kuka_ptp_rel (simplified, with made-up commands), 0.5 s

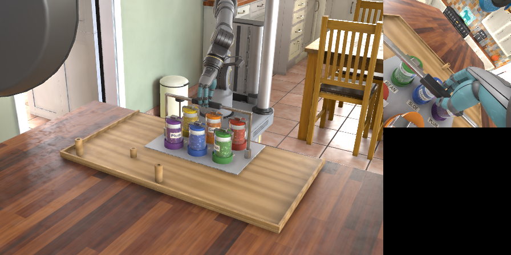R joints -14 -19 13 124 -21 43 40, 395 135 172, 2 -1 -100, 100 -3 2, 11, tips 13 27 104, 21 51 105, 6 51 105. Torso joints 534. Base. Camera 1576 774 705, -78 -46 -42, -51 86 2

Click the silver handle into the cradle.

PTP_REL {A1 0.07, A2 0.05, A3 -0.06, A4 0.26, A5 -0.05, A6 -0.30, A7 0.00}
GRIP(0.0)
SET_thumb({thumb_x -1.7, thumb_y -0.6, thumb_z 0.1})
SET_index({index_x 0.3, index_y 1.5, index_z 0.1})
